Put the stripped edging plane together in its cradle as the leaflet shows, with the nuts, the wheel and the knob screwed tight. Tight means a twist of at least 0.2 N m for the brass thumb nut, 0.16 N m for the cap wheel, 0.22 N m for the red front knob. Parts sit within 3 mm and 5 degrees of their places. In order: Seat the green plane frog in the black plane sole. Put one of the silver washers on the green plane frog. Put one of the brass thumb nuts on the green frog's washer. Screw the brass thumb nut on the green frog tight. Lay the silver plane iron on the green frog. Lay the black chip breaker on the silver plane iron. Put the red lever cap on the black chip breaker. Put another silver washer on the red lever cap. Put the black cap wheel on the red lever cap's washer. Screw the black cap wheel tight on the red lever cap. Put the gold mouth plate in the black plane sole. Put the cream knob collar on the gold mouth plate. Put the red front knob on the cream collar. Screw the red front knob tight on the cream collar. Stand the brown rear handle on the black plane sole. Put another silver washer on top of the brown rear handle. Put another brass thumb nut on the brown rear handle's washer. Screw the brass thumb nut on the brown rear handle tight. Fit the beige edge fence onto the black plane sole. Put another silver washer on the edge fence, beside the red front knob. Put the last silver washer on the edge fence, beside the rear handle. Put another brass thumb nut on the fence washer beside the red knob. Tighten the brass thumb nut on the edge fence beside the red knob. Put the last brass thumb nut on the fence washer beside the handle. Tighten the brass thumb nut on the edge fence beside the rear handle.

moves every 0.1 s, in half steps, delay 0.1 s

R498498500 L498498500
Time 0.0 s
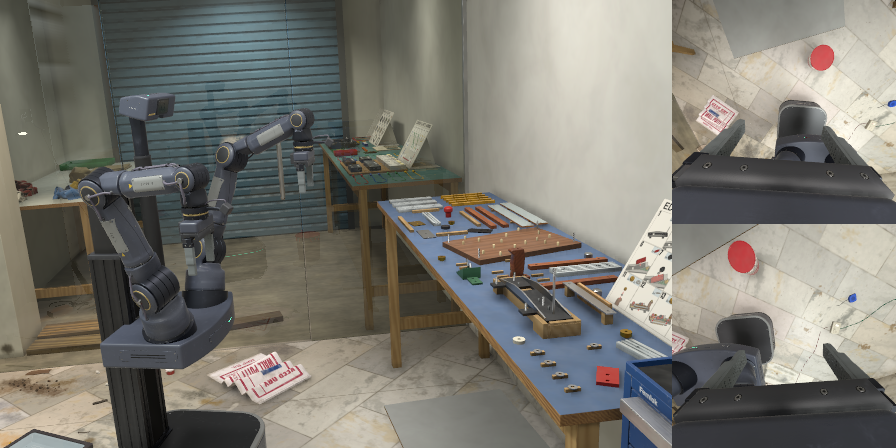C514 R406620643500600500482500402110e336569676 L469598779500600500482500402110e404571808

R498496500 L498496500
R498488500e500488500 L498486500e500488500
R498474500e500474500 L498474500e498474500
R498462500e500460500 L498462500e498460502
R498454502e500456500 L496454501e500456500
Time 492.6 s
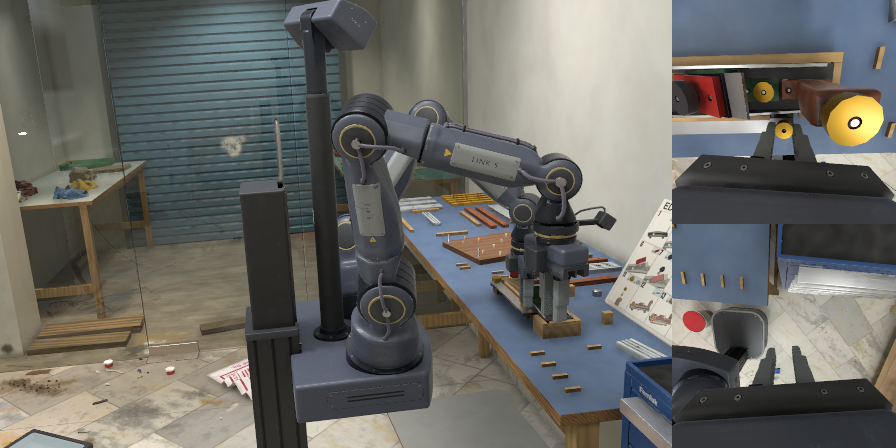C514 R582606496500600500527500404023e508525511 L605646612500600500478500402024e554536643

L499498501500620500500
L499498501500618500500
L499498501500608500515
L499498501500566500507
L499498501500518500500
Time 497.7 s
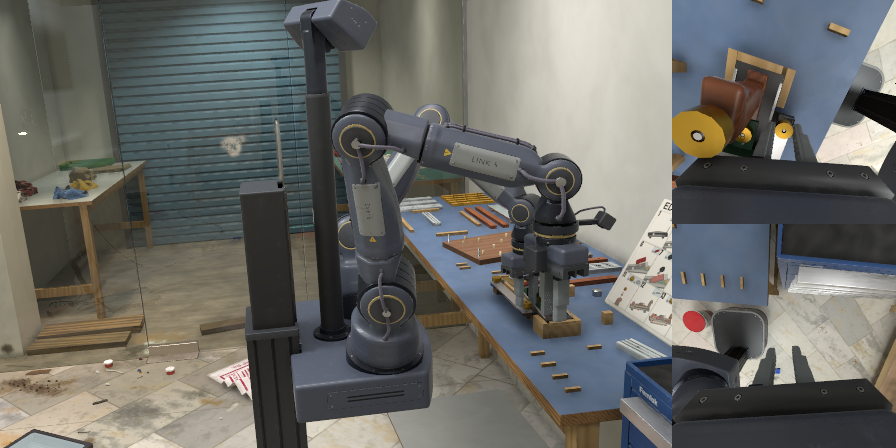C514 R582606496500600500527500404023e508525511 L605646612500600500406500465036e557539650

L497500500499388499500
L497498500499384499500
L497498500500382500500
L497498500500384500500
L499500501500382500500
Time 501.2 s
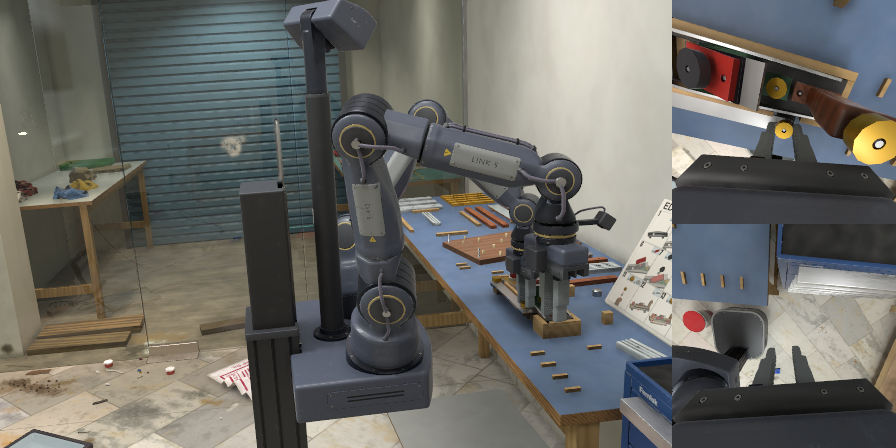C514 R582606496500600500527500404023e508525511 L605646612500600500508500400024e553535640

L499500501500616500500
L499500501500620500500
L499500501500618500500
L499500501500618500500
L499500501500608500515
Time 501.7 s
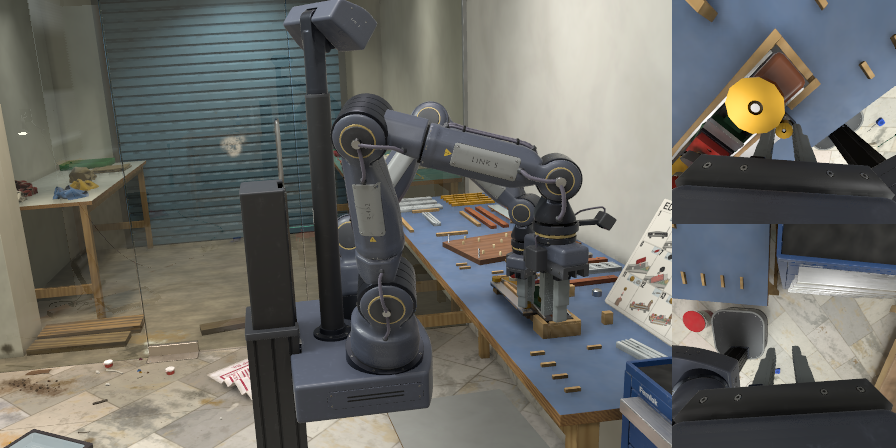C514 R582606496500600500527500404023e508525511 L605646612500600500418500442024e556538649

L499500501500568500507
L499500501500518500500
L497500500500456500500
L497498500500410500500
L497498500499388499500
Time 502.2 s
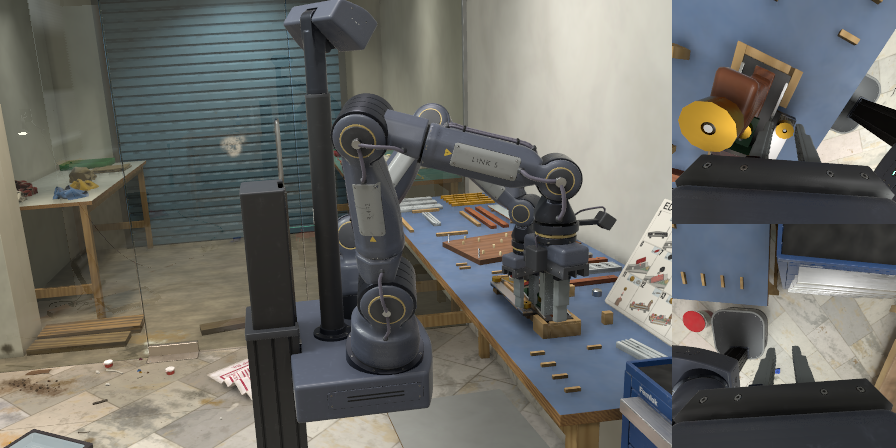C514 R582606496500600500527500404023e508525511 L605646612500600500418500442031e557538649

L499498501499382499500
L497498500500384500500
L497498500500384500500
L497500500500384500500
L499500501500392500491
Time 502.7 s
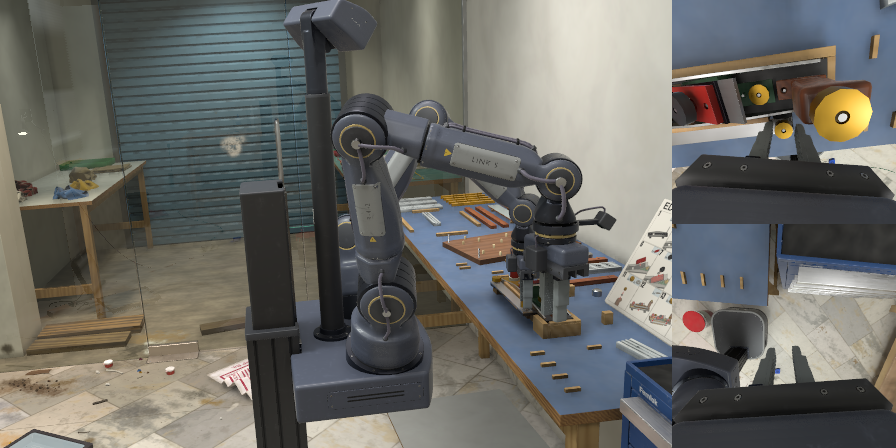C514 R582606496500600500527500404023e508525511 L605646612500600500509500400031e553535639

L499498501500432500500
L499498501500482500500
L499498501500544500500
L499498501500590500496
L499500501499612499500
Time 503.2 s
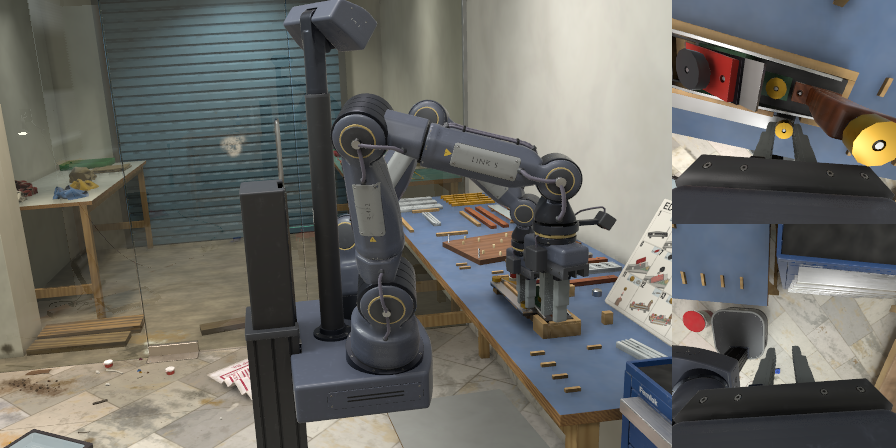C514 R582606496500600500527500404023e508525511 L605646612500600501508501400024e553535639

L499500501500616500500
L499498501500616500500
L499498501500618500500
L499498501500616500500
L499498501500608500500
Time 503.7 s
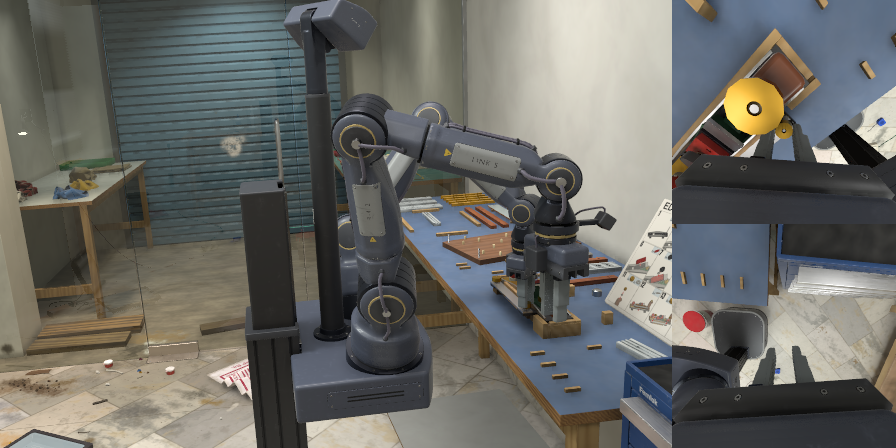C514 R582606496500600500527500404023e508525511 L605646612500600500419500442024e556538649

L499498501500570500500
L499498501500530500500
hold
hold
L499498501500498500515
L499498501500488500507
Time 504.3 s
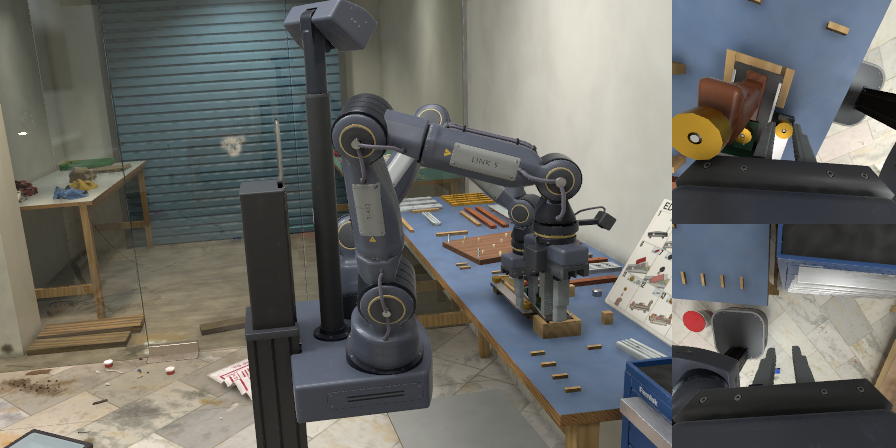C514 R582606496500600500527500404023e508525511 L605646612500600500405500470024e557539651

L499498501499450499500
L499498501499410499500
L499498501500388500500
L497500500500384500500
L497500500500382500500
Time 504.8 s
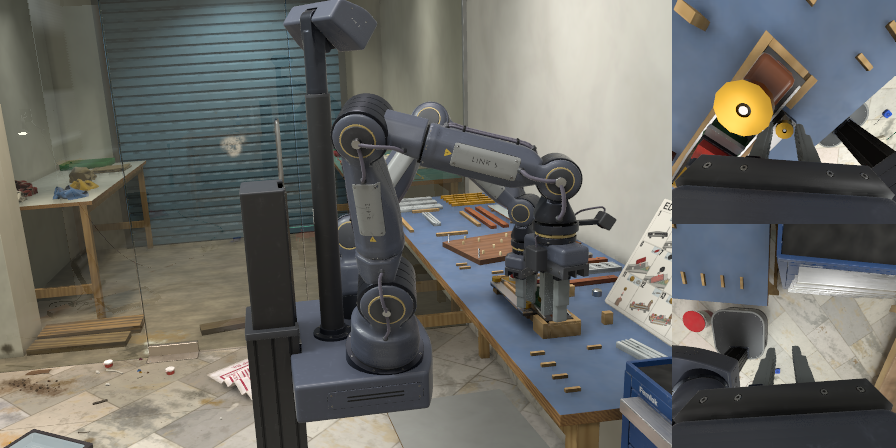C514 R582606496500600500527500404023e508525511 L605646612500600500440500420031e555537645

L497500500500382500500
L497498500500384500500
L497498500500392500491
L499498501499432499500
L499498501499482499500
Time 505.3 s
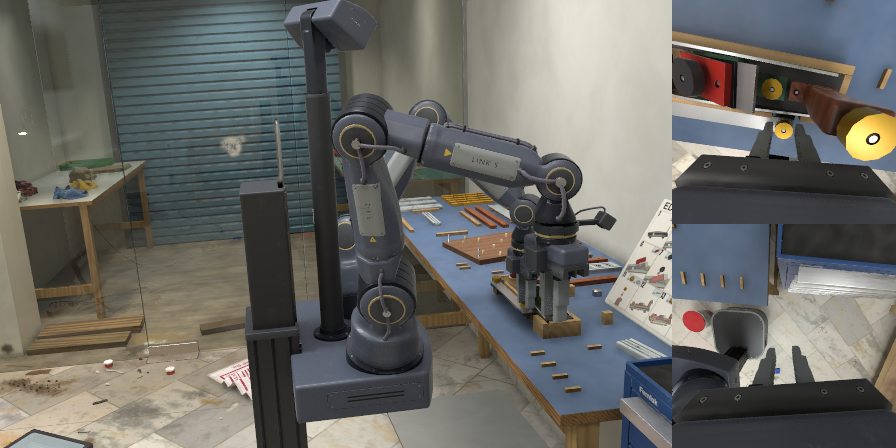C514 R582606496500600500527500404023e508525511 L605646612500600501534501406031e553534636

L497500503500544500500
L497500500500590500500
L497500500500612500495
L497500500500620500500
L499500501500618500500
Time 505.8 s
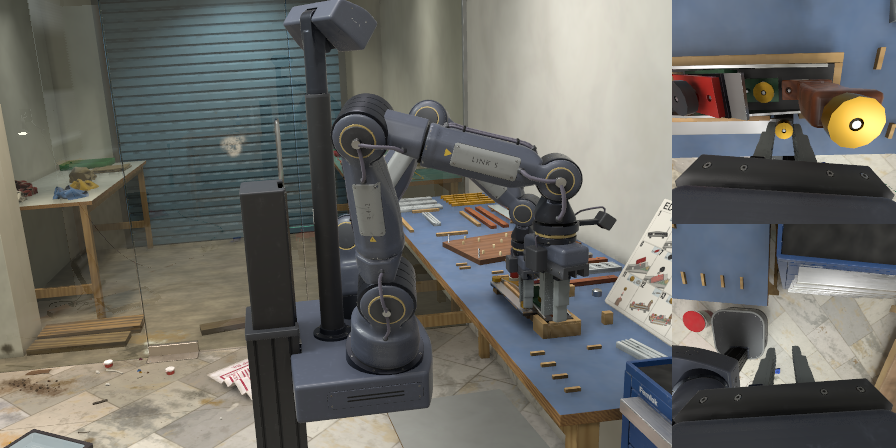C514 R582606496500600500527500404023e508525511 L605646612500600500468500405024e555536643

L499500501500618500500
L499500501500618500500
L499500501500608500515
L499498501500568500507
L499498501500516500500
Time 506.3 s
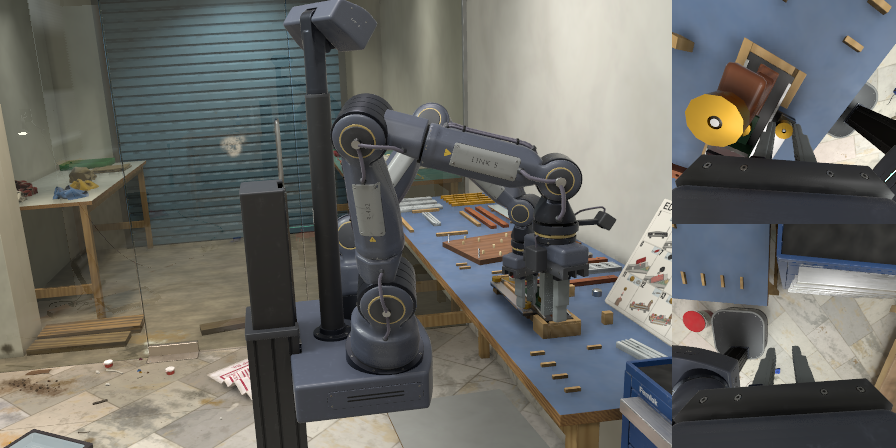C514 R582606496500600500527500404023e508525511 L605646612500600500406500465024e557539651

L499500501500456500500
L497500500500410500500
L497498500500386500500
L497498500500382500500
L499498501500384500500
